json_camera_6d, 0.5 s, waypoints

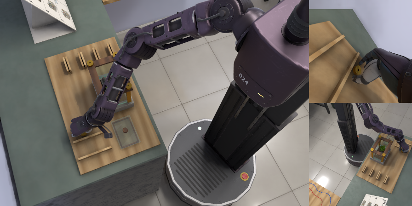R -276 114 1241, -9 24 97, -94 31 -16, 23, tips 12 14 104, 13 64 105, 5 37 63, -8 34 56, -18 32 50. Base. Camera 2066, 2 -42 -91
{"arm": {"position": [-0.276, 0.114, 1.241], "rotation": [0.342, 0.919, -0.196, -0.935, 0.314, -0.164], "gripper": 0.023, "thumb": [0.012, 0.014, 0.104], "index": [0.013, 0.064, 0.105], "middle": [0.005, 0.037, 0.063], "ring": [-0.008, 0.034, 0.056], "little": [-0.018, 0.032, 0.050]}, "base": [0.000, 0.000, 0.000]}

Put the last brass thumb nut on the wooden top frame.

{"arm": {"position": [-0.276, 0.114, 1.240], "rotation": [0.343, 0.919, -0.196, -0.935, 0.314, -0.165], "gripper": 0.015, "thumb": [0.012, 0.019, 0.104], "index": [0.013, 0.059, 0.105], "middle": [0.004, 0.037, 0.062], "ring": [-0.008, 0.033, 0.055], "little": [-0.018, 0.032, 0.050]}, "base": [0.000, 0.000, 0.000]}
